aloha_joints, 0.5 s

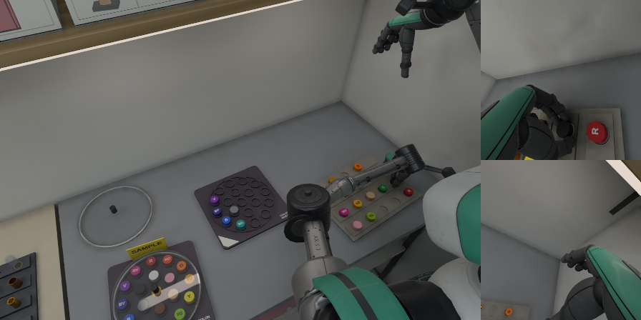R joints 104 22 -42 80 51 -114 36, 570 -133 424, 0 0 -100, 100 0 0, 96, tips 15 -12 123, 21 106 124, 4 106 125, -13 107 122, -28 104 102. L joints 81 -7 -88 72 46 -62 46, 484 -241 28, 0 0 -100, -77 64 0, 23, tips 15 -27 124, 24 -66 125, 6 -66 126, -10 -41 66, -22 -39 60. Torso joints 224. Base. Camera -14 377 821, 66 -14 -73, -24 -97 -3
[1.418, -0.129, -1.527, 1.263, 0.807, -1.080, 0.811, 0.24, 0.015, -0.027, 0.124, 0.024, -0.066, 0.125, 0.006, -0.066, 0.126, -0.010, -0.041, 0.066, -0.022, -0.039, 0.060, 1.813, 0.379, -0.728, 1.389, 0.895, -1.994, 0.635, 1.00, 0.015, -0.012, 0.123, 0.021, 0.106, 0.124, 0.004, 0.106, 0.125, -0.013, 0.107, 0.122, -0.028, 0.104, 0.102, 0.224, 0.000, 0.000, 0.000]

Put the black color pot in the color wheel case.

[1.419, -0.129, -1.526, 1.266, 0.807, -1.082, 0.812, 0.05, 0.016, -0.041, 0.121, 0.023, -0.059, 0.124, 0.006, -0.057, 0.123, -0.010, -0.041, 0.063, -0.021, -0.039, 0.057, 1.813, 0.379, -0.728, 1.390, 0.895, -1.994, 0.635, 1.00, 0.015, -0.012, 0.123, 0.021, 0.106, 0.124, 0.004, 0.106, 0.125, -0.013, 0.107, 0.122, -0.028, 0.104, 0.102, 0.224, 0.000, 0.000, 0.000]
